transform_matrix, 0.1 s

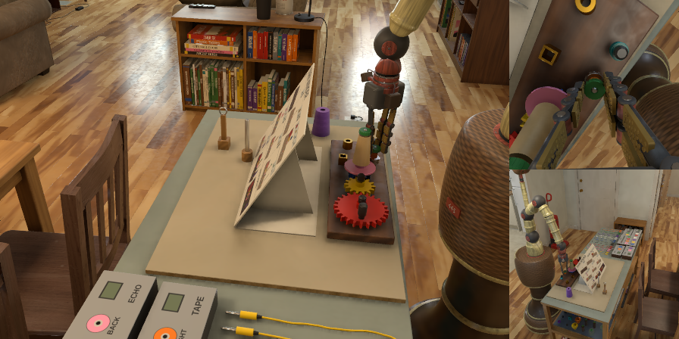R 346 -183 102, 1 0 -100, -97 -24 -1, 26. Base. Camera 886 885 751, -16 -83 -53, -98 19 0
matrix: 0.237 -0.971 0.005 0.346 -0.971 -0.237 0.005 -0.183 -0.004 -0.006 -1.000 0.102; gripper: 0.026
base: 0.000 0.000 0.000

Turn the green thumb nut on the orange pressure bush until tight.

matrix: 0.203 -0.979 -0.004 0.345 -0.979 -0.203 0.002 -0.183 -0.003 0.003 -1.000 0.102; gripper: 0.018
